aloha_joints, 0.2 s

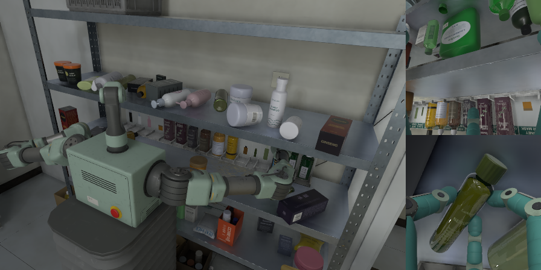R joints 78 52 -75 67 115 -120 -4, 551 -480 1004, -6 -13 -99, 53 84 -14, 36, tips 0 -29 146, 20 14 145, -20 14 145. L joints -47 66 50 139 102 -83 -34, 326 394 1027, 46 -24 -85, 2 96 -27, 142, tips 0 82 147, 71 -41 147, -71 -41 147. Torso joints 453. Base. Camera -487 -551 1766, 81 39 -44, 45 -89 5
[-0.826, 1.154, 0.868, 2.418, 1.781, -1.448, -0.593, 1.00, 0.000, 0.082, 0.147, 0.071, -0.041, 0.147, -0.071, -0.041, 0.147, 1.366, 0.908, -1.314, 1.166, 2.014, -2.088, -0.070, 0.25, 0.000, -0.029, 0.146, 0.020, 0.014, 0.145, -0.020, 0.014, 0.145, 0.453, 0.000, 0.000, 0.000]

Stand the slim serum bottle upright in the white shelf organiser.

[-0.825, 1.154, 0.868, 2.417, 1.782, -1.448, -0.593, 1.00, 0.000, 0.082, 0.147, 0.071, -0.041, 0.147, -0.071, -0.041, 0.147, 1.377, 0.890, -1.317, 1.181, 1.956, -2.114, -0.151, 0.15, 0.000, -0.020, 0.143, 0.014, 0.008, 0.142, -0.015, 0.008, 0.142, 0.453, 0.000, 0.000, 0.000]
